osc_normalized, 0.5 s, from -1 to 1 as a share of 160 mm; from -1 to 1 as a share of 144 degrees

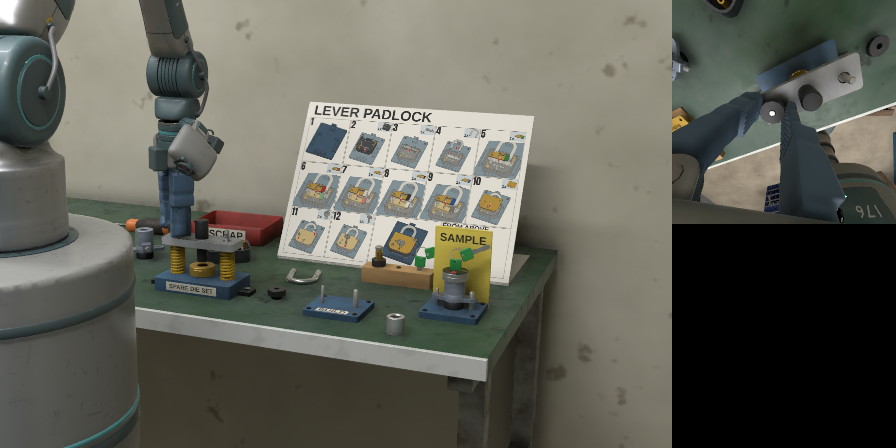R 483 119 99, -1 1 -100, -49 -87 0, 28. Base. Camera -743 -943 518, 82 51 -25, 53 -85 1

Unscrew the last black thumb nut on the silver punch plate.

[-0.005, -0.018, -0.001, 0.000, 0.002, 0.009, 0.04, 0.000, 0.000, 0.000]
